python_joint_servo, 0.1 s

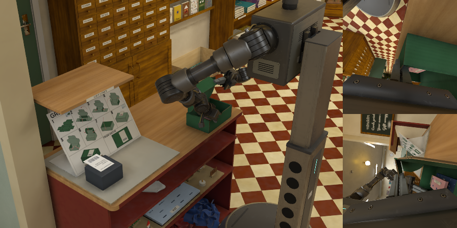R joints 39 43 -99 90 28 37 -60, 439 -93 190, 25 96 10, 35 0 -93, 2. L joints 56 33 -113 105 -17 -14 47, 348 53 59, -1 -65 -76, 100 -2 0, 3. Torso joints 906. Base. Camera -654 1751 1213, 52 -69 -50, -80 -60 0
right.servo_j([0.677, 0.744, -1.733, 1.567, 0.489, 0.640, -1.045])
right.gripper.move(0.002)
left.servo_j([0.974, 0.574, -1.973, 1.824, -0.293, -0.245, 0.826])
left.gripper.move(0.003)
torso.move(0.906)
base.move(0.000, 0.000, 0.000)

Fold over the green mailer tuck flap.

right.servo_j([0.663, 0.655, -1.756, 1.371, 0.619, 0.803, -1.308])
right.gripper.move(0.000)
left.servo_j([0.978, 0.573, -1.974, 1.827, -0.301, -0.248, 0.831])
left.gripper.move(0.000)
